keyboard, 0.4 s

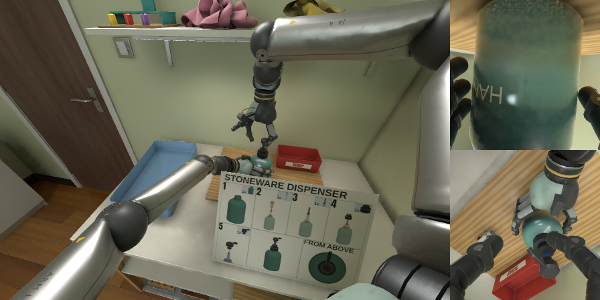R 116 336 481, 1 100 -1, -65 1 76, 42, tips 0 -31 145, 23 103 129, 0 29 147, -23 103 129. L 158 536 561, 80 43 42, -47 1 88, 107, tips 0 63 145, 23 -62 146, 0 -62 146, -23 -62 146. Base. Head -20 38. Camera 624, 0 62 79, 100 0 0

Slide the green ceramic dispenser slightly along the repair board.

L> d2 w1 x13 thumb 0 -9 0 index 0 7 -1 middle 0 7 -1 ring 0 7 -1
